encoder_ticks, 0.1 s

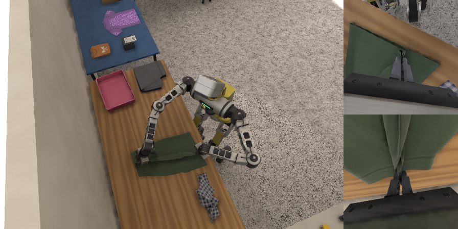R joints 94 7 -115 43 -95 62 -115, 687 -142 820, 44 -19 -88, 39 92 0, 7. L joints 86 55 -89 123 -82 76 -129, 344 134 830, -9 -28 -95, 26 92 -30, 4. Torso joints 296. Base. Camera 881 480 2393, -35 -39 -85, -68 74 -5
3120,2126,737,2536,966,2754,740,7,3022,2670,1031,3448,1110,2909,578,4,296,0,0,2048

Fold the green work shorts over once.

3108,2106,730,2516,955,2745,749,0,3020,2678,1012,3441,1090,2911,566,0,296,0,0,2048
